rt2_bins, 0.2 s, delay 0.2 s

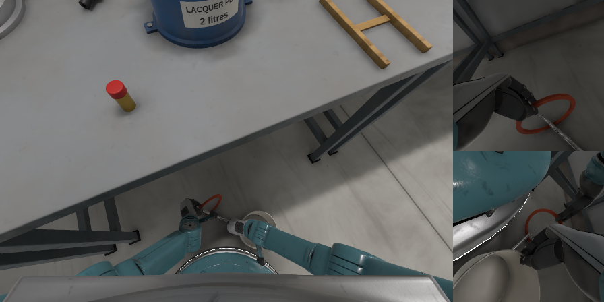R 311 -59 147, 11 -23 -97, 25 95 -20, 0, tips 15 42 124, 22 53 125, 4 54 125. L 379 111 174, 11 -32 -94, -69 -71 16, 1, tips 16 -38 125, 24 -53 124, 5 -55 125. Base. Head 0 68. Camera 280 0 1030, 38 0 -93, 0 -100 0

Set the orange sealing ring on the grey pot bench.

0 128 128 128 128 128 128 255 128 128 128 128 128 128 128 128 128 127 124 128 126 129 129 255 128 128 128 128 128 128 128 128 128 128 128 128 128 128
